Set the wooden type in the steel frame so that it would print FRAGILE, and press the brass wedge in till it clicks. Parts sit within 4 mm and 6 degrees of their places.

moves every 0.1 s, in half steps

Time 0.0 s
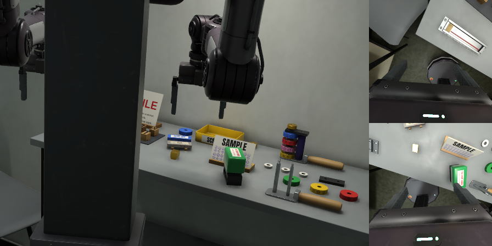C517 R512593558500600500600500497110e520546469 L409600586500600500600500496110e412544495

R500498498 L500498498
B500501497
B500504490
B501508480
B501512470
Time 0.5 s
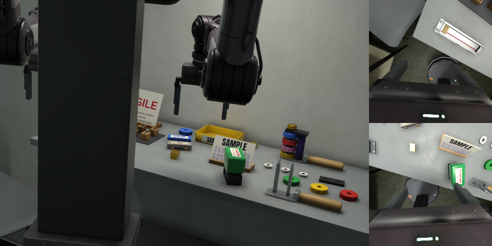C517 R515592557500600500600500492110e519546468 L413599589500600500600500492110e411544497

B501516461
B502520452
B503523445
B503525438
B503527432
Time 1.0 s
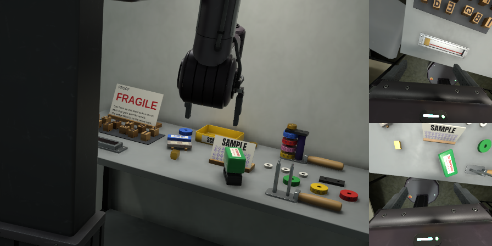C517 R522592547500600500596500472110e509546460 L429600600500600500596500472110e409544509

B503529427
B504530424
B504531421
B504532420
B504532421
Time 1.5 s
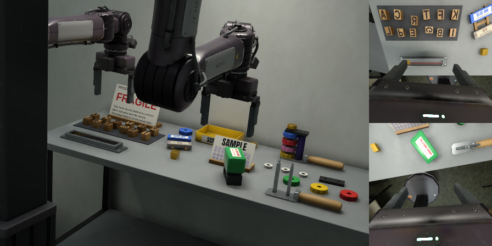C517 R529592531500600500584500445110e492546452 L456600609500600500584500445110e410544528

B504531423
B504530425
B504528429
B503526434
B503523441
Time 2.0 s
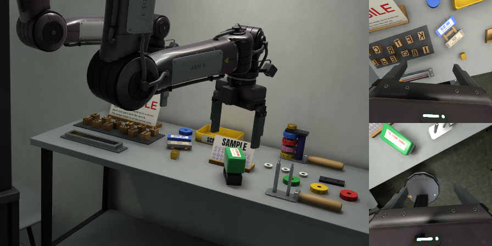C517 R532592516500600500566500425110e474546449 L482600610500600500566500425110e416544545

B502521448
B502518456
B501514465
B501510474
B500506484
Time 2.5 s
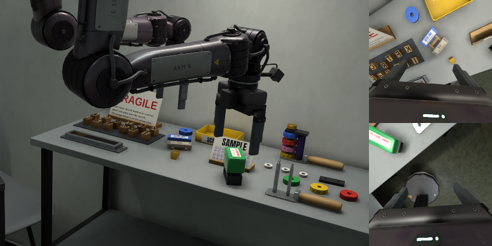C517 R531592508500600500554500416110e463546450 L495600608500600500554500416110e422544553

hold
hold
hold
R499500498
hold
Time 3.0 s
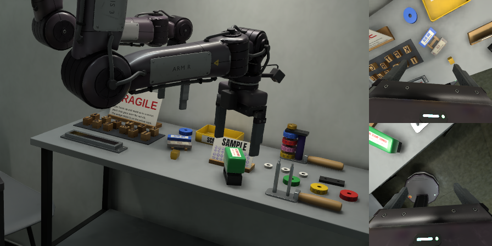C517 R531593507500600500554500416110e463546449 L496600607500600500554500416110e422544554

hold
hold
hold
L479506518500520500460
L459514542500542500460
L438528564500564500460
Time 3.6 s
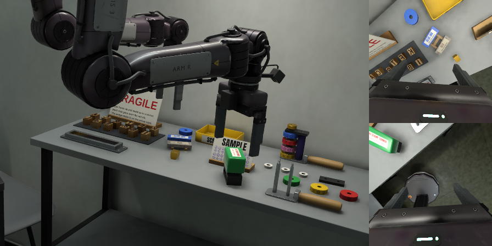C517 R532593507500600500554500416110e463546449 L491601612500600500541500409110e421544555

L429540576500578500500
L427558575500584500460
L437566569500582498460
L454564547500568498465
L471550526502548499500
